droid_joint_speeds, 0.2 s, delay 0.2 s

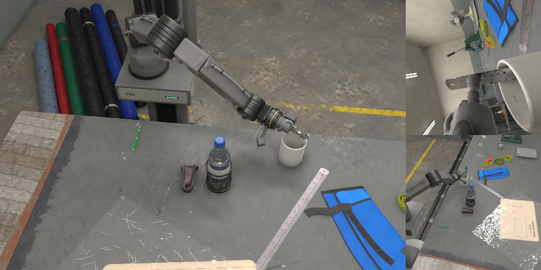R joints -26 56 40 99 -9 -49 63, 431 582 138, 48 88 -7, -3 -6 -100, 0. Torso joints 493. Base. Camera 1271 387 1104, -64 -9 -76, -13 99 -2

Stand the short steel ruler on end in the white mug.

[0.00, 0.00, 0.00, 0.00, 0.00, 0.00, 0.00, 0.00, 0.000, 0.000, 0.000, 0.00]
